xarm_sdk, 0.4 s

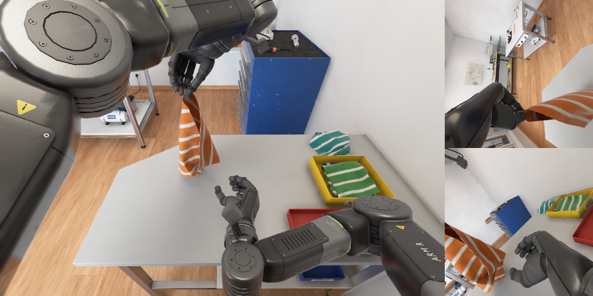R 416 -10 146, 77 54 -34, 58 -82 0, 30, tips 15 24 124, 21 69 125, 4 69 125, -12 70 121, -27 72 109. L 549 89 348, -38 43 -82, -74 -67 0, 0, tips 16 -40 125, 17 -52 126, 5 -47 126, -13 -47 122, -27 -48 109. Base. Head 0 40. Camera 104 0 573, 73 0 -68, 0 -100 0
right.set_servo_cartesian([416.4, -10.1, 146.3, -179.5, -70.3, 34.6])
right.set_gripper_position(268)
right.move_thumb(15.0, 24.2, 124.4)
right.move_index(21.2, 69.4, 125.2)
right.move_middle(4.1, 69.4, 125.4)
right.move_ring(-12.4, 70.1, 121.3)
right.move_little(-27.5, 71.9, 109.4)
left.set_servo_cartesian([548.7, 89.5, 348.3, -179.7, 35.0, -47.7])
left.set_gripper_position(0)
left.move_thumb(16.5, -40.1, 124.7)
left.move_index(16.8, -51.7, 125.7)
left.move_middle(5.0, -47.2, 125.8)
left.move_ring(-12.6, -47.2, 121.6)
left.move_little(-27.3, -48.5, 108.9)
base.move(0.0, 0.0, 0.0)
head.move(0.1, 39.9)

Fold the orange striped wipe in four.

right.set_servo_cartesian([414.8, -2.2, 144.3, -179.5, -70.0, 31.7])
right.move_thumb(15.1, 24.7, 124.7)
right.move_index(21.2, 69.5, 125.2)
right.move_middle(4.1, 69.8, 125.1)
right.move_little(-27.4, 71.8, 109.4)
left.set_servo_cartesian([549.6, 90.5, 347.1, -179.8, 34.1, -44.8])
left.set_gripper_position(5)
left.move_thumb(17.3, -63.7, 114.5)
left.move_index(19.3, -36.4, 119.7)
left.move_middle(4.7, -40.6, 121.4)
left.move_ring(-12.6, -47.2, 121.7)
left.move_little(-27.2, -48.4, 108.9)
base.move(-0.1, 0.0, 0.0)
